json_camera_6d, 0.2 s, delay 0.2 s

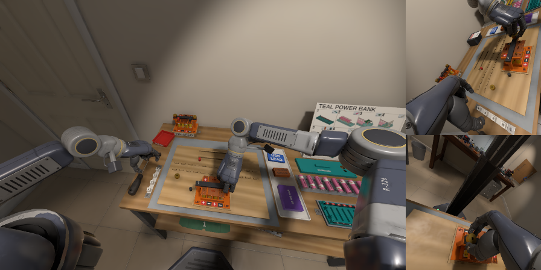R 109 199 538, 0 72 69, -41 63 -66, 18, tips 15 29 124, 24 61 125, 6 63 126, -10 41 62, -22 40 55. L -217 117 539, 0 72 69, -71 49 -51, 40, tips 15 -9 124, 15 -85 125, 6 -44 74, -10 -40 66, -21 -39 59. Base. Camera 1464, 0 -72 -69
{"right": {"position": [0.109, 0.199, 0.538], "rotation": [0.912, 0.280, -0.298, -0.409, 0.634, -0.656], "gripper": 0.018, "thumb": [0.015, 0.029, 0.124], "index": [0.024, 0.061, 0.125], "middle": [0.006, 0.063, 0.126], "ring": [-0.010, 0.041, 0.062], "little": [-0.022, 0.040, 0.055]}, "left": {"position": [-0.217, 0.117, 0.539], "rotation": [0.707, 0.489, -0.511, -0.707, 0.491, -0.509], "gripper": 0.040, "thumb": [0.015, -0.009, 0.124], "index": [0.015, -0.085, 0.125], "middle": [0.006, -0.044, 0.074], "ring": [-0.010, -0.040, 0.066], "little": [-0.021, -0.039, 0.059]}, "base": [0.000, 0.000, 0.000]}

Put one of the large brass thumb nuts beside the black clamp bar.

{"right": {"position": [0.109, 0.198, 0.539], "rotation": [0.714, 0.487, -0.503, -0.700, 0.496, -0.513], "gripper": 0.002, "thumb": [0.016, 0.035, 0.123], "index": [0.023, 0.060, 0.124], "middle": [0.006, 0.057, 0.124], "ring": [-0.010, 0.042, 0.059], "little": [-0.021, 0.041, 0.053]}, "left": {"position": [-0.217, 0.118, 0.539], "rotation": [0.707, 0.489, -0.511, -0.707, 0.491, -0.510], "gripper": 0.040, "thumb": [0.015, -0.009, 0.124], "index": [0.015, -0.085, 0.125], "middle": [0.006, -0.044, 0.074], "ring": [-0.010, -0.040, 0.066], "little": [-0.021, -0.039, 0.058]}, "base": [0.000, 0.000, 0.000]}
